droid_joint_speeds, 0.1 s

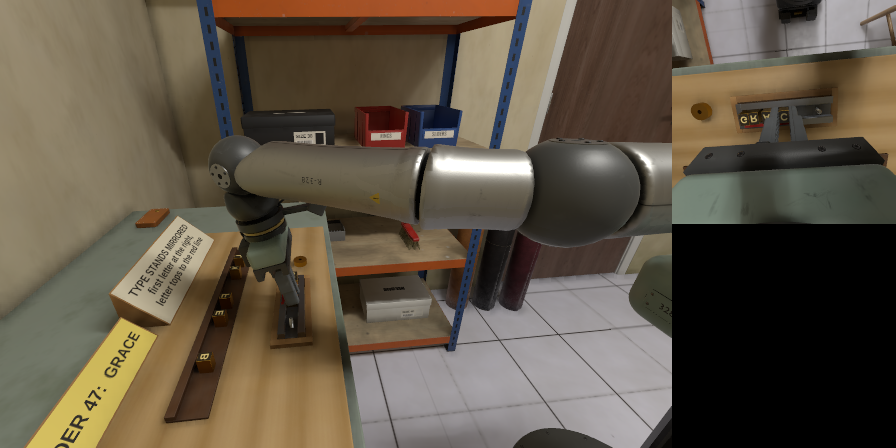R joints -10 88 -85 43 -102 -100 147, 692 -136 51, -23 0 -97, 0 100 0, 13. Torso joints 531. Camera 653 271 376, -8 -89 -44, -99 10 -2

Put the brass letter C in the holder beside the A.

[0.00, 0.00, 0.00, 0.00, 0.00, 0.00, 0.00, 0.74, 0.000]
